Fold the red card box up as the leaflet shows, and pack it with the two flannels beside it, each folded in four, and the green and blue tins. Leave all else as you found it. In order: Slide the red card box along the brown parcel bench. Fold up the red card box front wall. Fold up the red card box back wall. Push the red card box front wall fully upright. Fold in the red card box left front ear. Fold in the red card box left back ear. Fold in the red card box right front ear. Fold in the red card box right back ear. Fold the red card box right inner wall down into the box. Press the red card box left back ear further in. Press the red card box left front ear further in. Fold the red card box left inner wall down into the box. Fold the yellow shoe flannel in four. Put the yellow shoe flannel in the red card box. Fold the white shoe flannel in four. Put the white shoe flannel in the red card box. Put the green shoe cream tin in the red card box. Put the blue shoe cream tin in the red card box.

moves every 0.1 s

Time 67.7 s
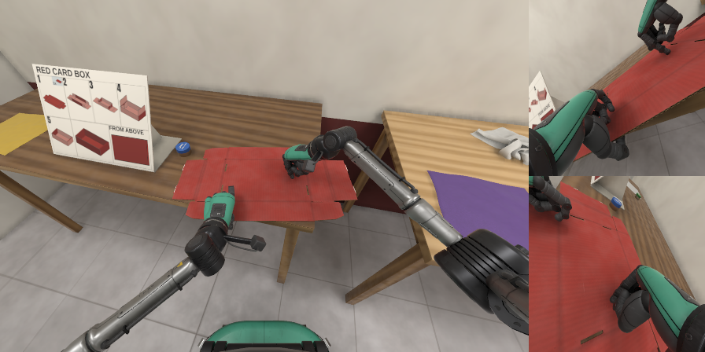C548 R522620360500600500424500564000t521544580i518545623m506543575r490540566l477539560e585580274 L474627331500589546499546411028t516483607i516423607m506457574r490460566l479461560e409597231 E500542

R500496499500497500500
R496495498500493500500i501496498
R492496497500491500500i500502501
R487498495499489499500
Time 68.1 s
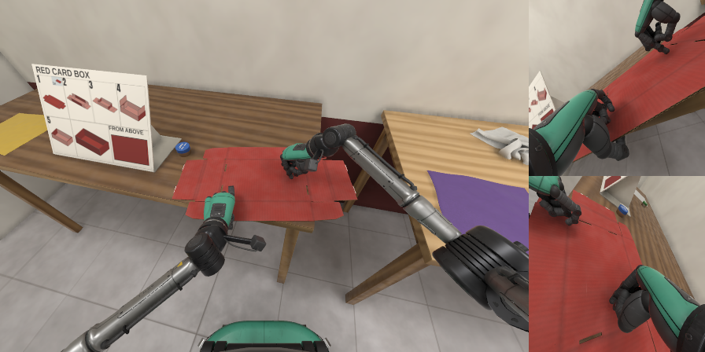C548 R519619358500600500417500556000t521544580i518544623m506543575r490540566l477539560e584580275 L474626331500589546499546411028t516483607i516423607m506457574r490460566l479461560e409597231 E500542

R483498493499488499500i499505502
R479499491500488500500i499503501
R478499491500488500500
R479500491500488500500
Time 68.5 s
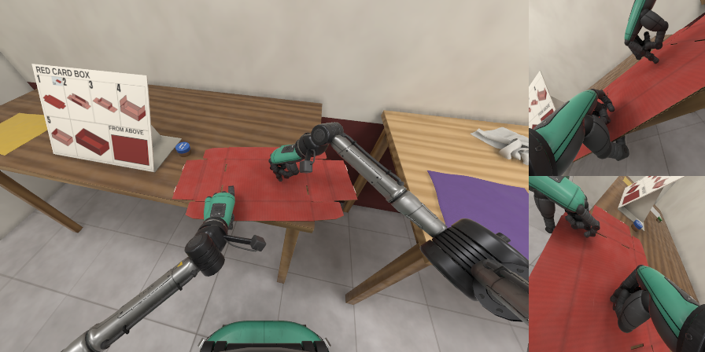C548 R511619355501600500408501540000t521544580i517547624m506543575r490540566l477539560e580579278 L474626331500589546499546411028t516483607i516423607m506457574r490460566l479461560e409597231 E500542

R481500492500488500500
R485502492499488500500
R488503493499489500500
R490504494500491500500
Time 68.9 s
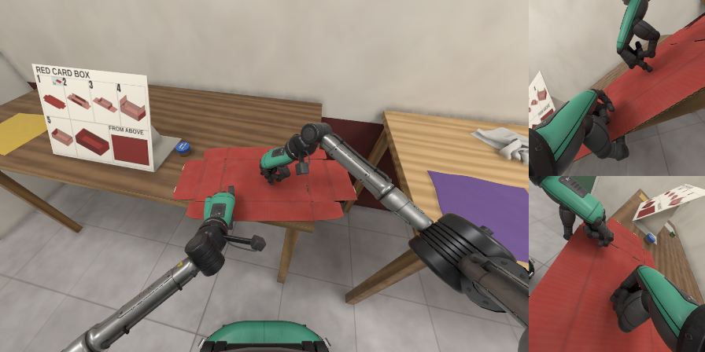C548 R504620352501600500403501523000t521544580i517547624m506543575r490540566l477539560e576579280 L474627331500589546499546411028t516483607i516423607m506457574r490460566l479461560e409597231 E500542

R492504495500493500500
R496503497500495500500
hold
hold
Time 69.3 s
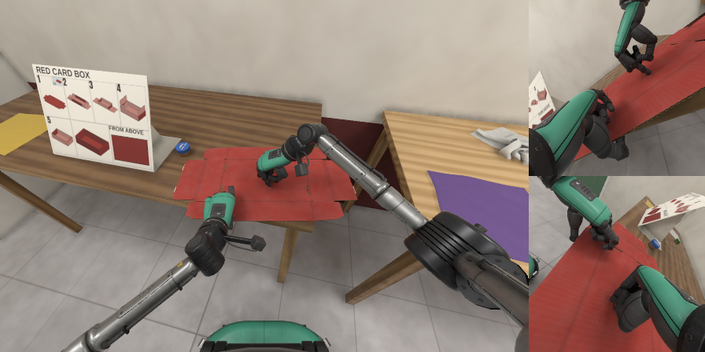C548 R503620351501600500402500517000t521544580i517546624m506543575r490540566l477539560e574579281 L474627331500589546499546411028t516483607i516423607m506457574r490460566l479461560e409597231 E500542

Ri500503501
R501506499
R502510499
R502513499i499504501
R503515499
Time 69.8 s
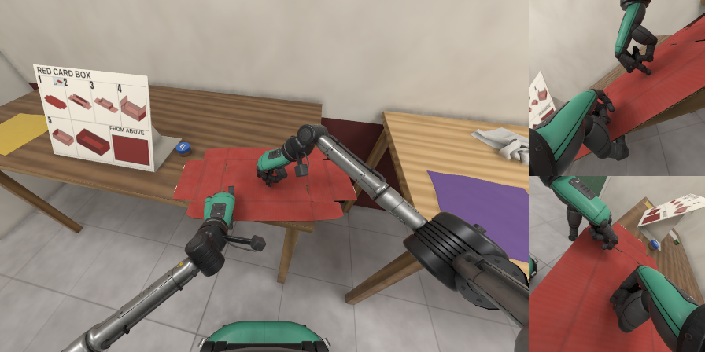C548 R502621352500600501402499517000t521543580i518544623m506543575r490540566l477539560e574579282 L474626331500589546499546411028t516483607i516423607m506457574r490460566l479461560e409597231 E500542

R504516499i499504501
Ri498508503 L500501501
R504515499i498510503
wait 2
Ri498511503
hold
Ri498512504
hold
Ri498513504
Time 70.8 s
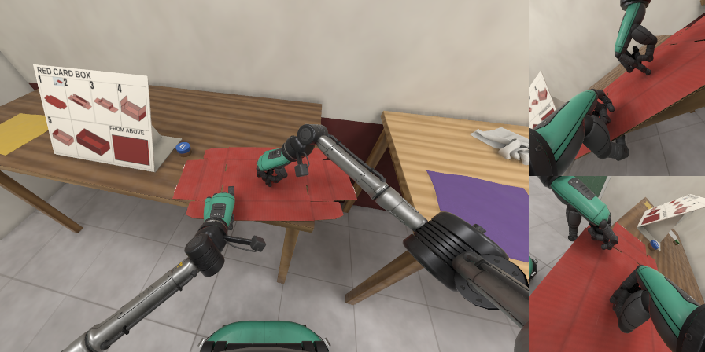C548 R502620352499600501402499517000t521543580i518544623m506543575r490540566l477539560e574579282 L474627331500589546499546411028t516483607i516423607m506457574r490460566l479461560e409597231 E500542

R504516499i498511503 L500500502
Ri498512503 L501497502e498498503
R504516499i498511503 L502494502e498499504
Ri498512504 L502492502
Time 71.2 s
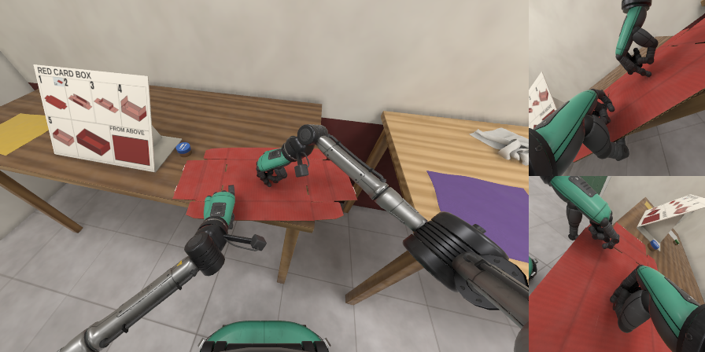C548 R502621352499600501402499517000t521544580i518545623m506543575r490540566l477539560e574579282 L474625331500589546499546411028t516483607i516423607m506457574r490460566l479461560e409596232 E500542

R504515499 L502491502t500499500
L501489502
Ri498511503 L501488503
Ri498512503 L501487504
